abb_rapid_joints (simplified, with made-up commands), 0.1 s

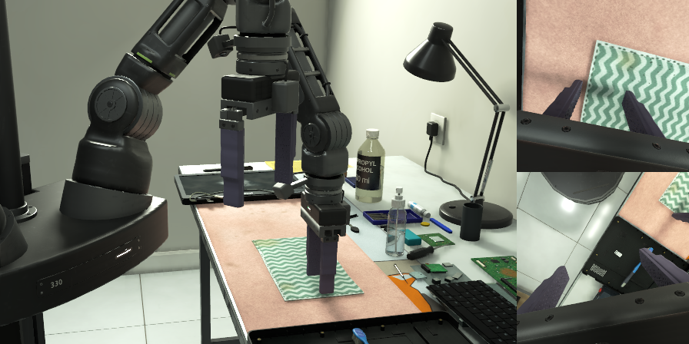R joints -42 28 -8 88 -13 76 39, 462 27 277, 0 0 -100, 0 100 0, 110. L joints 15 22 1 123 -34 35 59, 424 290 33, 0 -1 -100, -71 71 -1, 64. Torso joints 511. Camera 877 -636 514, -51 81 -27, 84 54 1
T_ROB_R: MoveAbsJ [-42.1,28.4,-8.3,87.8,-12.9,76.0,38.8], v10, fine, tool0;
T_ROB_R: g_MoveTo 110.0;
T_ROB_L: MoveAbsJ [14.8,22.0,0.6,122.6,-34.5,35.2,59.2], v10, fine, tool0;
T_ROB_L: g_MoveTo 63.8;
Set_torso [510.7];

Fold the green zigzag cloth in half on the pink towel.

T_ROB_L: MoveAbsJ [14.7,22.8,0.3,122.3,-34.9,34.5,59.6], v40, fine, tool0;
